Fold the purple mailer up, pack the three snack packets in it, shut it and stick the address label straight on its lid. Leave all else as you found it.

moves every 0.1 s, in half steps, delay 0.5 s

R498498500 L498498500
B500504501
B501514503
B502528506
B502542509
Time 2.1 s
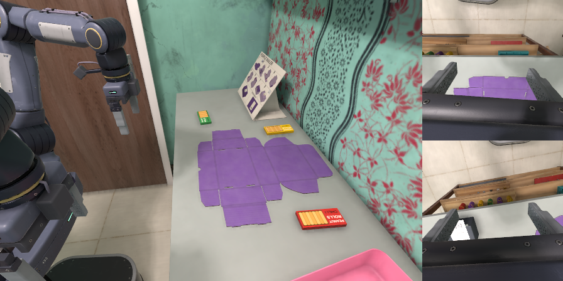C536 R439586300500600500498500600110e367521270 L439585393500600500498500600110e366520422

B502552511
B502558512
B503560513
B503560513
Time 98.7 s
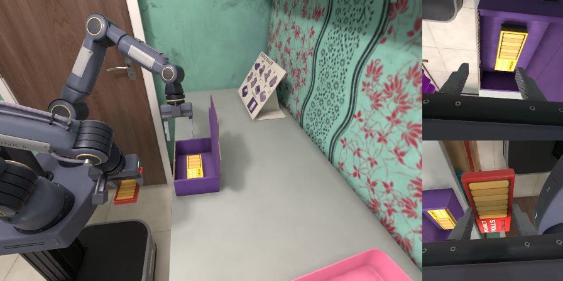C536 R437619365496591540401500489057e377524320 L463621427504593464599500510075e393532478

R582508586 L408498558530500504500
R578506582 L440496534518500504500
R580508584 L476498512508500502500
R578512582
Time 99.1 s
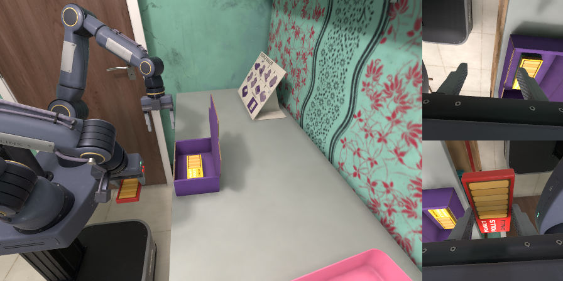C536 R440619368496591540401500489057e380524320 L445619438503598480599499511078e380526478

R574518584
R560532578502502498500
R548548574
R534564556
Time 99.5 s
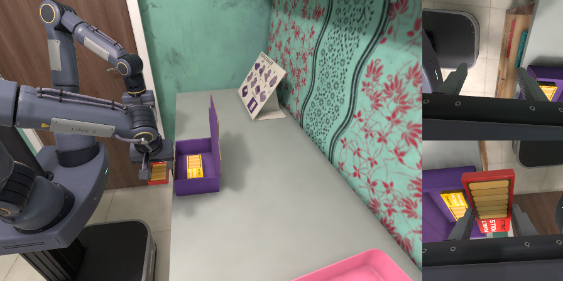C536 R457621386495592540401500489057e403530325 L428618449501600499599499511078e364523478

R520570536
R510562516
R504550504500500498517
R500530500
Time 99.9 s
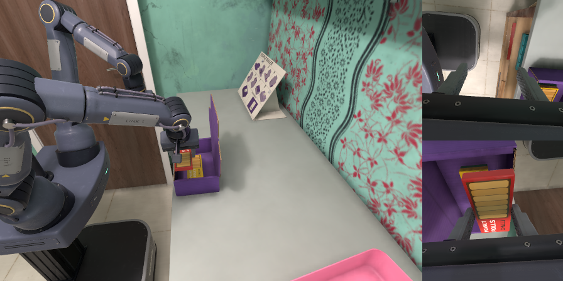C536 R473626403495591540401500489057e420538336 L428619449500600500599500511078e364523478

R498508498500500500500
hold
hold
hold
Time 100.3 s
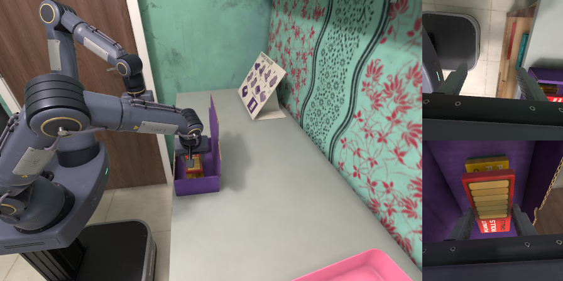C536 R479640412496591541401500490057e430547343 L428619449500600500599500511078e364523478

R498468496 L550480502490500500491
R496440494 L600460506480500498482
R498426492 L624452508476500498500
R496428488500500500493 L620452508476500496473
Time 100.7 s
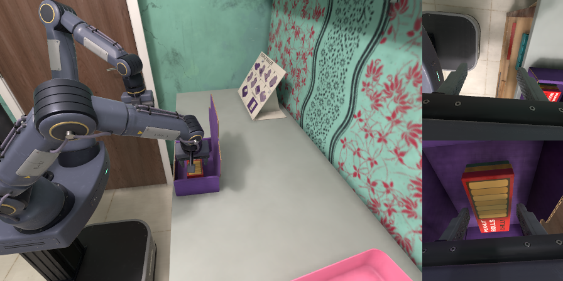C536 R479644412496591540401500489074e432549344 L428619449500600500599500511078e364523478

R500420464502500496500 L620452508478500496500
R504414436504500492486 L618454508478500496476
R508410418504500492500 L622454506480500496500
R508412416504500492483 L622458508484500498500
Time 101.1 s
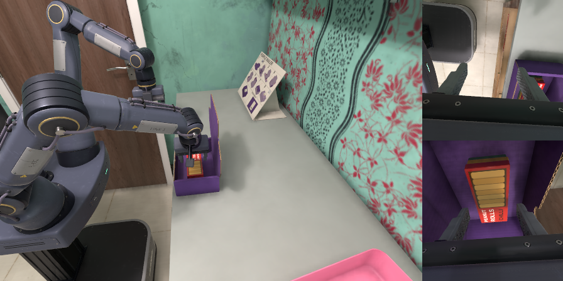C536 R479634411496591540401500490074e428544342 L445612450501599488599501511078e375525479

R508418426504498492500 L614464510490500498500
R506424432504498492500 L604468510
R510426440504500494492 L576476506498500498500
R520426448504500494500 L536490502
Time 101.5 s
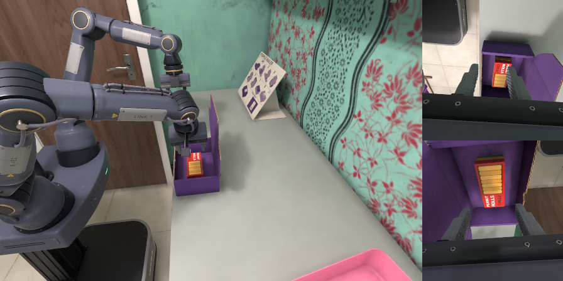C536 R479618402500591542401504490062e421538336 L468603452502597474599500510044e388530480

R534430466502500494500 L506496500
R548434488502500496500
R566442514
R584454538
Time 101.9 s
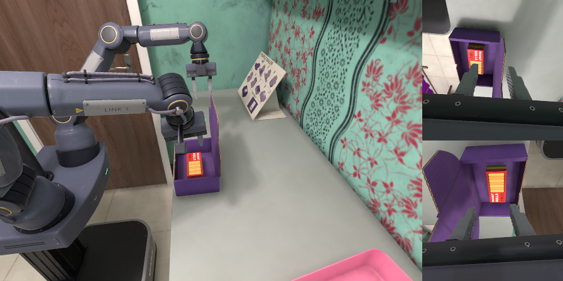C536 R481601386505589545401511490046e410533327 L492596454503595468599500510044e409543477

R570468542
R532488524500500498500
hold
hold
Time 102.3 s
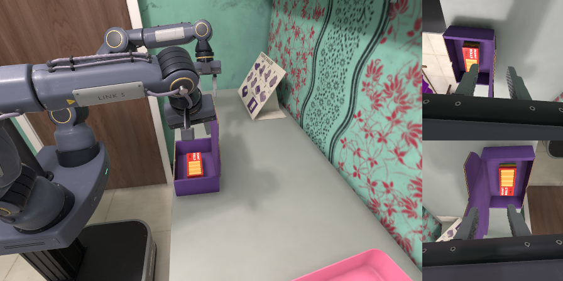C536 R490586380508588547402514490045e410533326 L494595454503595468600500510044e414546475

hold
hold
R498498500
R498498500
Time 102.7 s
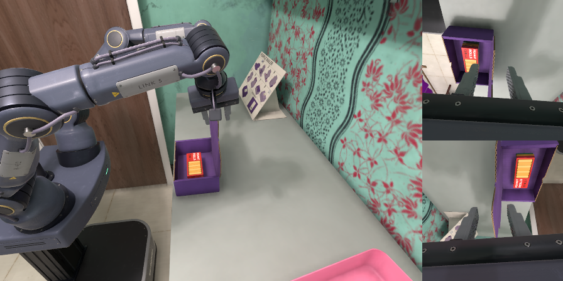C536 R502581386508588546402514489045e423541335 L494595454503595468600500510044e414546475

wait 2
R498512526498500516494 L500522494500498500491
R498528550496500530481 L504546486500498502482
R498546554496500524500 L506560484
R494550538498500510477 L504554484500500502478
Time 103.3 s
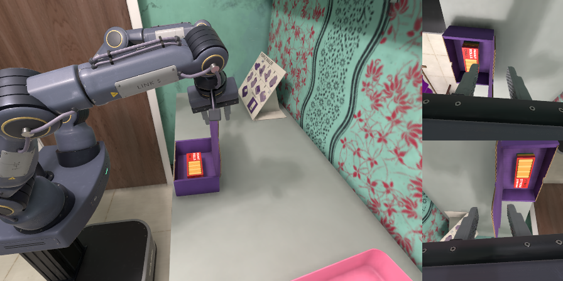C536 R502581386508588547402515490045e423541335 L494595454503595468600500510044e414546475

R490534522 L498532488
R496516508502500500475 L498512494500500500478
R498504502
L498500498
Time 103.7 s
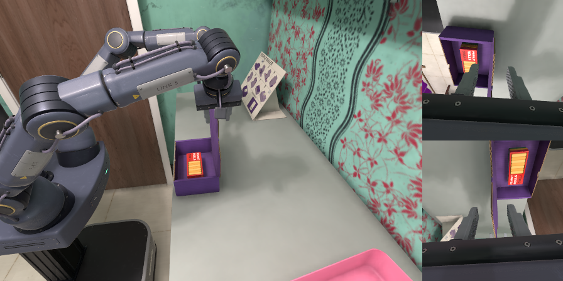C536 R502585393497589545401501489045e429546341 L495602452502595468599501511042e414547476

hold
R498500500500500496500
R494500500502500480500
R488502498504500460500
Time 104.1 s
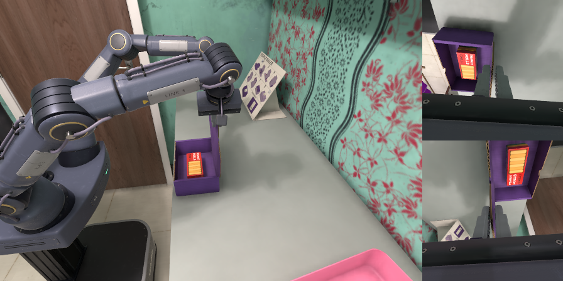C536 R501591397494589545401499489003e431548343 L495608450502595468599502511003e416549476

R482502498506500448500
R482506498506500440500
R482508498506500432500
R482512498508500426500
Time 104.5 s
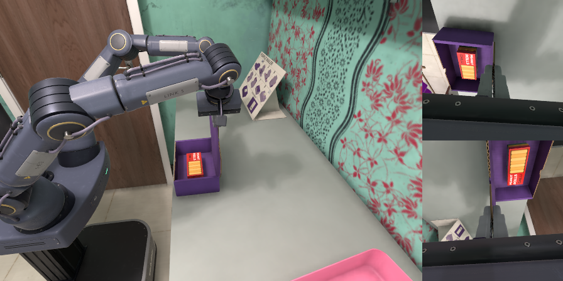C536 R501591397497589546401502490002e431548343 L495608450502595468599502511002e416549476

R484514500508498426500
R486518500508498428500
R486518500506500428500
R490520502506500430500e526512502
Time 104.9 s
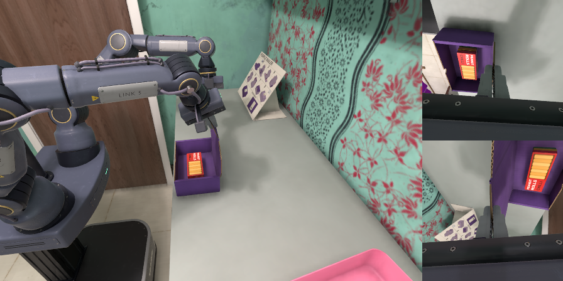C536 R498592397532581549409541491002e414535331 L495608450502595468599502511002e416549476

R494520502506500430500e562530506
R498520502506500430500
R498520504506500430520
R498516504506500448500
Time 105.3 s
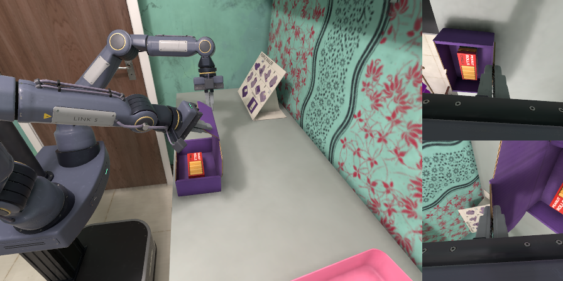C536 R495595396569549553445584495002e400529324 L496608450502595468599501511002e416549476

R498508504502500476500
hold
R500500502498500500508
R502496502496500520500e470470508
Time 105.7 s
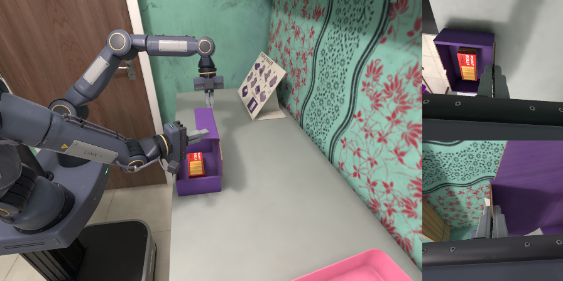C536 R494599396584504554495600500002e410534324 L496608450503595469599501511002e416549475

R504488502494500548500e418430518
R502480500492500564507e394422516
R500482492494500558500e414450500
R502490484496500544500
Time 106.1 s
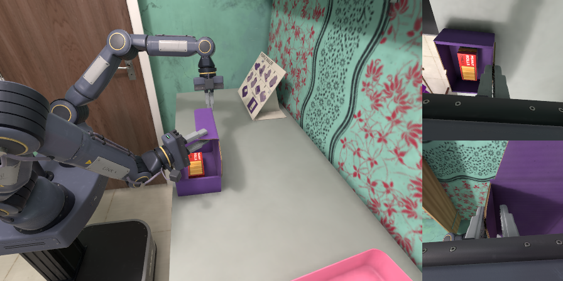C536 R493600396583489554512599501031e421542326 L496608450503595469599501511002e416548475

R504494482494500538500
R502492482494500538500
R502492480494500538500
R508494472494502536500
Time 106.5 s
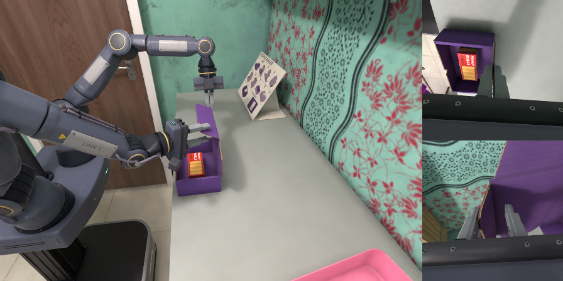C536 R494597397582519555479598498038e407531329 L495608450502595469599501511002e416548475

R512494462494502536500
R508494462494502538500e518524470
R506494464494500540500e518514494
R508496468492500544500e532514508
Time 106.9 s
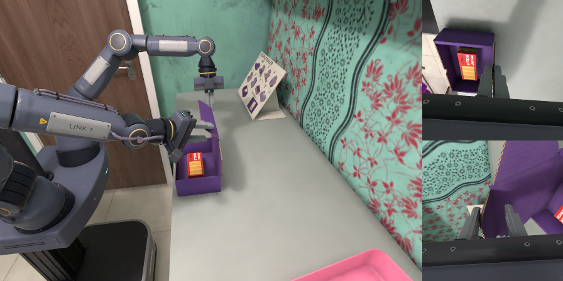C536 R495596393571546554448585495038e399530320 L495608450502595468599502511002e416549475

R516502460488502558500e560524524
R518506458484504570500e584534544
R514518472482504568500e600546560
R512530490480504562500
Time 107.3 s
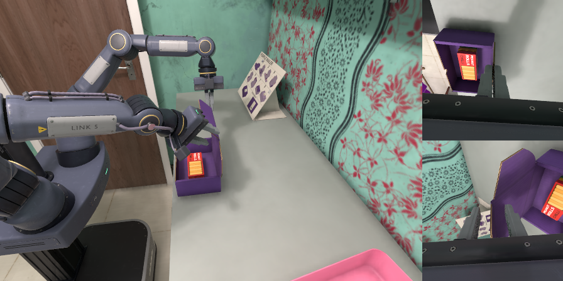C536 R498595385558564550429570493038e401534312 L496608450502595468599502511002e416549475

R510536502480502556488
R504544512484502538500
R498554518492500514484
R494540514
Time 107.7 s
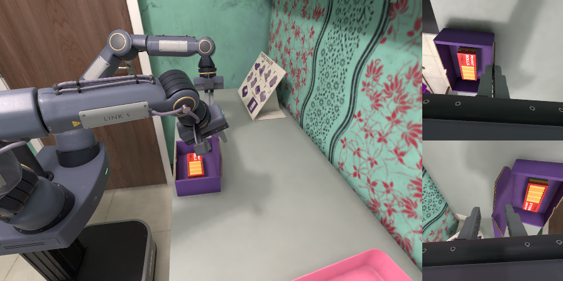C536 R501595377525587543406532490038e412539317 L495608450502595468599502511002e416549475

R496522506500500500462
hold
hold
hold
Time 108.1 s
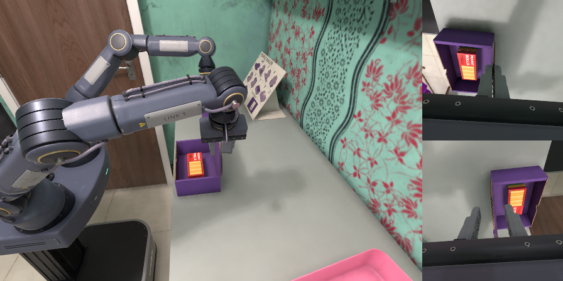C536 R503604378495594533401498490038e432551331 L496608450502595468599502511002e416549475

hold
hold
hold
hold
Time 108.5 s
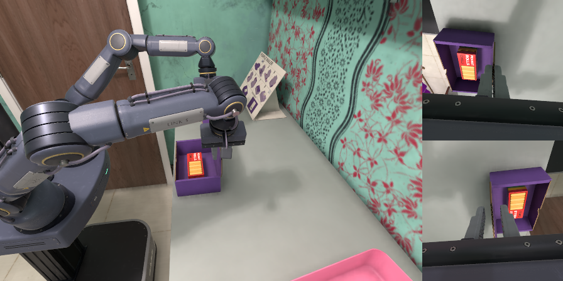C536 R503608379495594533401498489009e433553331 L495608450502595468599502511002e416549475

hold
hold
R496498500
L496500500
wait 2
R486498500498530500500 L486498496498468500500
R476498500498560500500 L476498492500438500500
R470498504498572500500 L472498488500426500500
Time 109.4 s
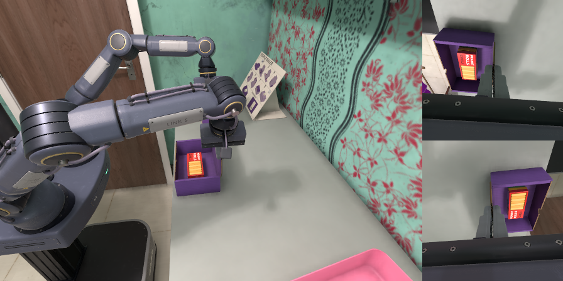C536 R503608379495594533401498489002e433553331 L495608450502595468599502511002e416549475

R474498508498574500500 L476498486500424500500
R478498512498574502500 L480498484500424500500
R478498514498574502500 L482498482500424500500
R480498516496572502500 L484498478502424500500
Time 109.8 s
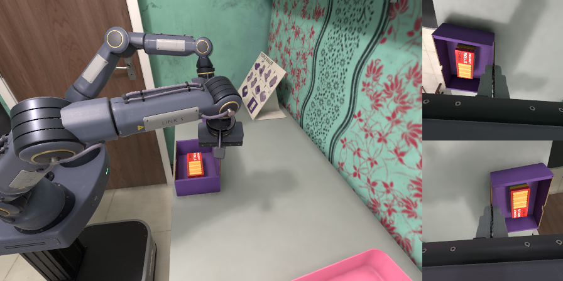C536 R502608379500594533400498504002e431550330 L494608450507595469596502526002e413546476

R480498518496572502500 L486498476502422500500
R484498520498572502500 L490500476500424500500
R486498522498572502500 L494500476500426500500
R490498524498572502500 L498500476500426500500
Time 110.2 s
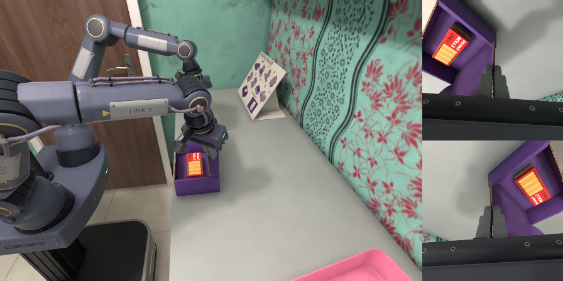C536 R497608381517595528417499556002e419539329 L489608447523595478567501574002e401535474

R494498522498568502500 L500500476500430500528
R496498516500544502500 L502500484500454500500
L500500494
hold
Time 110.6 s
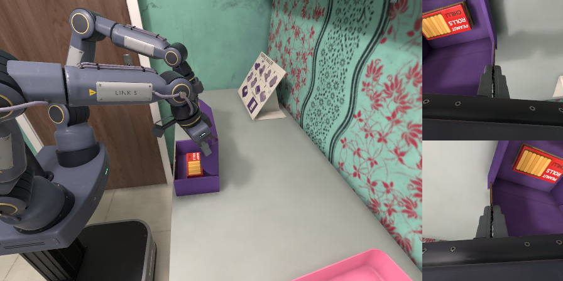C536 R493608385529595514458500591002e412532336 L487608442531595495516500599002e396529464

R498498502500500500500
hold
L498498498500504498500
L496500492500522498500
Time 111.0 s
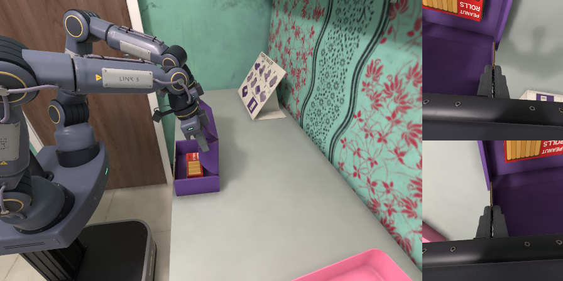C536 R492608388531595501497500600002e411530346 L487608438530595508475500597002e397528453

R496498500 L492502488500542496506
R492498500500500494500 L484504488500562492500
R486502498502500488500 L476504492502574488514
R480504498502500482500 L468506494502580484500
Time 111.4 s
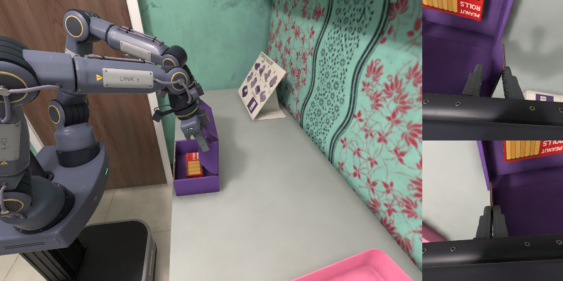C536 R492608388531595501497500600002e411530347 L487608438530595508476500597030e397528453

R476508498502500476500 L462510496500584482500
R470512498502500468500 L458514502500588484500
R468516498504500464500 L460516506502586488500
R470518498504500464500 L464518506504576492500
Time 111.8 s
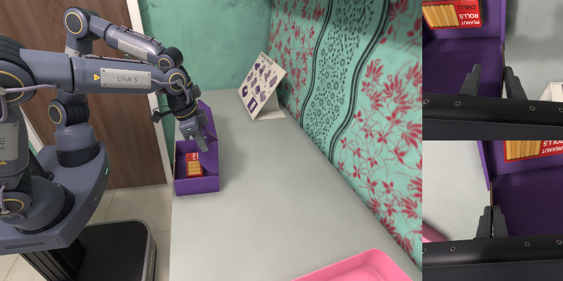C536 R492608388534594501497500600002e410530346 L485609436535594496512500599043e394527458

R472518498502500468500 L470518506504562498500
R474520498502500470500 L472518504506554502500
R478520498502498472500 L476516506508548504500
R480518498502500476500 L482514504508540506500
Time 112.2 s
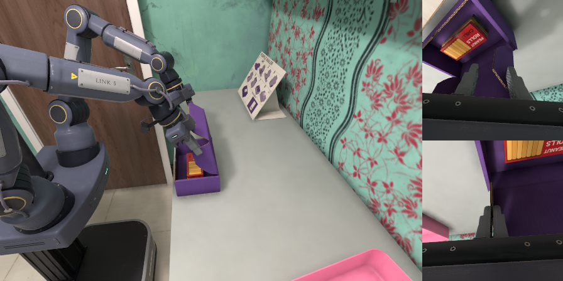C536 R486611387555583503497498600002e399524344 L476612437535589472572493569044e387528476

R484514500502500480500 L486512504506532506500
R492506502502498488500 L492506502504518504500
hold
hold
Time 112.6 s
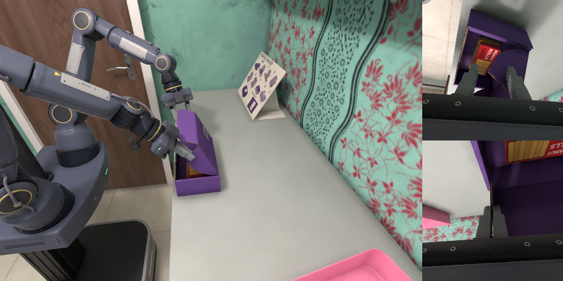C536 R481615387571570505496497600002e392522350 L471616438523590464592491537044e388531481

L506452514510500492509
L514408526522502482520
R498498498498494498500 L524394508534502474500
R500498496494490498500 L532408480542502472500
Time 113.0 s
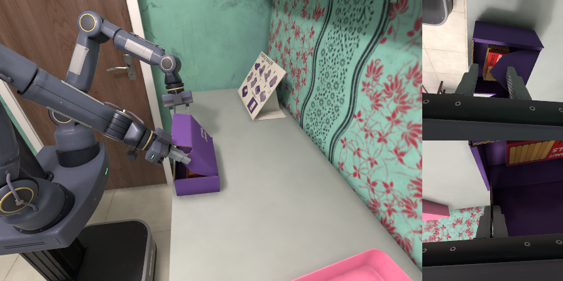C536 R478618387578562506496497600002e391521354 L469618439513592464598493518044e392533482

R500498494494488498500 L530436440538500478500
R500498494494490498500 L522468410528496486500
L518486386524494488500
L514496388518494490500
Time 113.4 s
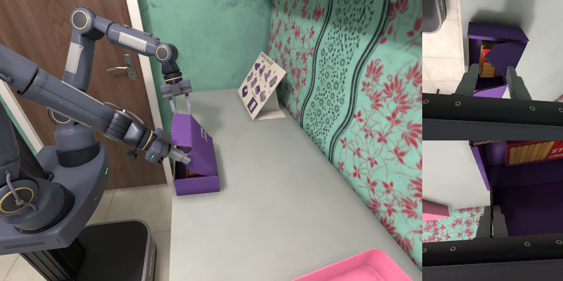C536 R478618387578562506495497600002e391521354 L471606442521594473597483516044e387530480

R498498498500500500500 L506510420
L502522464
L500526488500500500500
R498498502502500500516 L498526488
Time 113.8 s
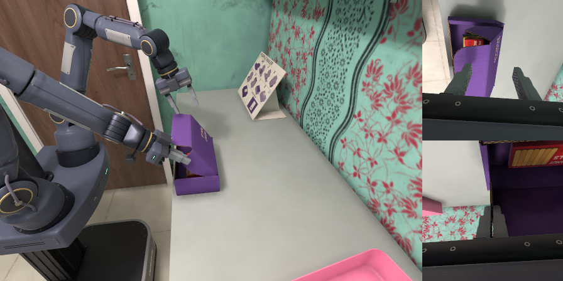C536 R478618386578562509487502599002e391521352 L477594428534594497594466511064e388527470

L498516490
hold
hold
R500498500500500498500
